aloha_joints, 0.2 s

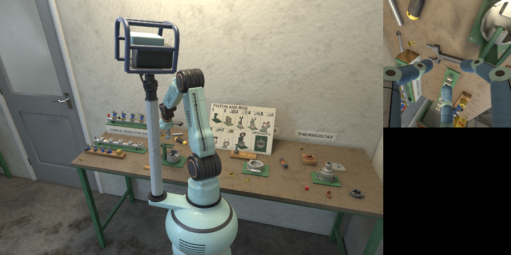R joints -43 16 116 -17 18 -109, 389 355 167, 33 28 -90, -92 30 -25, 47, tips 0 -33 146, 27 15 146, -27 15 146. Torso joints 296. Base. Camera -926 -234 996, 83 26 -49, 28 -96 -3
[-0.744, 0.282, 2.028, -0.289, 0.309, -1.900, 0.33, 0.000, -0.033, 0.146, 0.027, 0.015, 0.146, -0.027, 0.015, 0.146, 0.296, 0.000, 0.000, 0.000]

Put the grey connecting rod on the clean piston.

[-0.769, 0.423, 1.824, -0.248, 0.399, -2.172, 0.30, 0.000, -0.033, 0.147, 0.027, 0.015, 0.147, -0.027, 0.015, 0.147, 0.296, 0.000, 0.000, 0.000]
